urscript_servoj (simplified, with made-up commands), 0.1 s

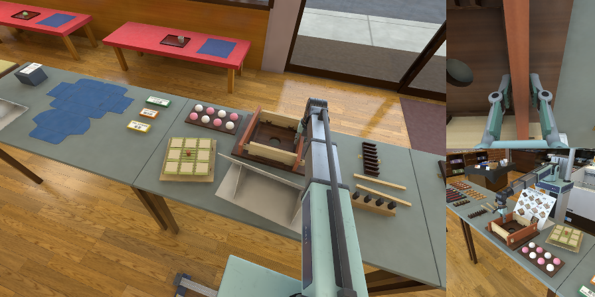R joints -5 82 153 132 0 -82 5, 785 59 61, 0 0 -100, -1 -100 0, 27. Torso joints 704. Base. Camera 25 195 886, 57 20 -79, 33 -94 0
servoj([-0.0803, 1.4293, 0.153, 0.132, -0.0006, -1.4272, 0.0937])
rq_move(184)
set_torso([0.704])
set_base([0.000, 0.000, 0.0000])

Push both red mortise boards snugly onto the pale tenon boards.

servoj([-0.0804, 1.4671, 0.151, 0.130, -0.0006, -1.4651, 0.0938])
set_base([0.000, 0.000, -0.0001])
